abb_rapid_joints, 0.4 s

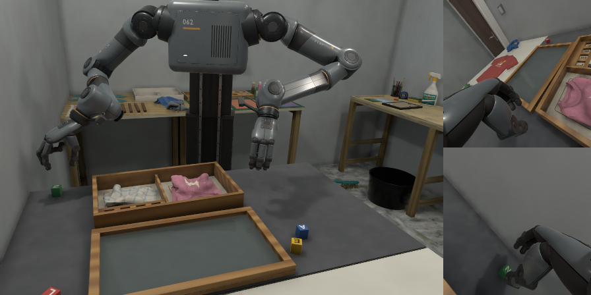R joints -16 52 -21 119 -4 -80 93, 430 -412 119, 4 -7 -100, 58 -81 8, 50, tips 17 16 124, 27 83 125, 6 82 125, -13 40 67. L joints 3 72 -53 137 3 -57 79, 407 179 150, 0 -9 -100, -100 5 0, 33, tips 17 -22 124, 26 -71 124, 6 -71 125, -15 -71 121. Torso joints 787. Base. Camera 1332 114 541, -93 -4 -36, -6 100 4
T_ROB_R: MoveAbsJ [-15.8,51.9,-21.5,118.7,-3.6,-79.8,93.1], vmax, fine, tool0;
T_ROB_R: g_MoveTo 50.2;
T_ROB_R: Set_thumb [16.6,16.1,123.5];
T_ROB_R: Set_index [26.9,83.3,124.9];
T_ROB_R: Set_middle [5.6,82.3,124.6];
T_ROB_R: Set_ring [-13.1,40.1,66.7];
T_ROB_L: MoveAbsJ [3.4,71.9,-52.9,137.0,3.3,-56.6,79.4], vmax, fine, tool0;
T_ROB_L: g_MoveTo 32.6;
T_ROB_L: Set_thumb [17.0,-22.1,123.9];
T_ROB_L: Set_index [25.7,-70.8,124.5];
T_ROB_L: Set_middle [5.6,-71.5,124.8];
T_ROB_L: Set_ring [-14.7,-71.1,121.1];
Set_torso [787.4];
Set_base [0.0,0.0,0.0];

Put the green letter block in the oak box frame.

T_ROB_R: MoveAbsJ [-14.0,48.3,-21.8,114.6,-5.2,-83.5,97.2], vmax, fine, tool0;
T_ROB_R: g_MoveTo 44.8;
T_ROB_R: Set_thumb [17.0,17.6,123.7];
T_ROB_R: Set_index [26.7,78.7,124.9];
T_ROB_R: Set_middle [5.6,77.8,124.5];
T_ROB_R: Set_ring [-13.1,40.3,66.6];
T_ROB_L: g_MoveTo 32.8;
T_ROB_L: Set_thumb [17.0,-21.4,123.9];
T_ROB_L: Set_index [25.8,-71.1,124.9];
T_ROB_L: Set_middle [5.6,-71.2,124.3];
T_ROB_L: Set_ring [-14.3,-71.7,120.6];
